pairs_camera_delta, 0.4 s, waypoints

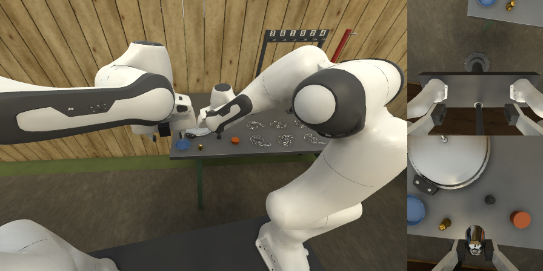R 66 -43 870, -4 56 83, 98 -13 14, 24. L -124 3 534, 0 75 66, 98 -12 14, 80. Camera 672, 0 -75 -66

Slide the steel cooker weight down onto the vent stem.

R: position x=-39 y=-106 z=+117 rotation rx=+0.3 ry=-0.1 rz=+0.2 grip=-23 | L: position x=+0 y=+0 z=+1 rotation rx=-0.1 ry=+0.0 rz=+0.0
